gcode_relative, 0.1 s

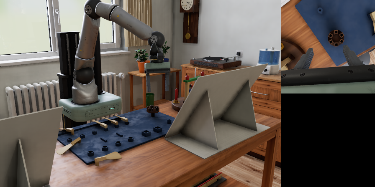R 530 121 132, 17 -9 -98, -47 -88 0, 74. Base. Camera 1387 -678 431, -75 61 -26, 63 77 -1

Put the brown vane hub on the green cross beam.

G91 G1 X-1.6 Y-9.0 Z-12.8 A-0.3 B-0.2 C-0.2 S73.5
